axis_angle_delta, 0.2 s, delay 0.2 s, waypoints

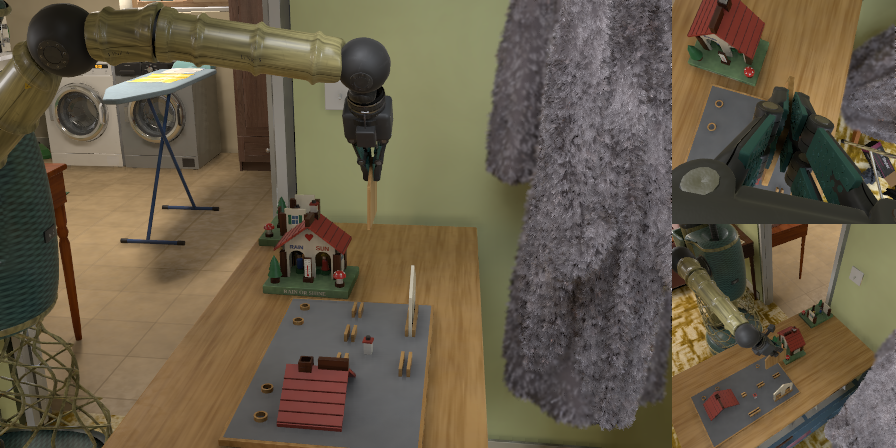R 932 -258 1124, 7 52 -85, 99 -14 0, 5. Camera 900 -1571 1469, -3 94 -33, 100 2 -2

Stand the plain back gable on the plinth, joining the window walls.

position: -1.5 5.4 0.1; rotation: 0.36 -0.53 0.77 0.3; gripper: 0.0
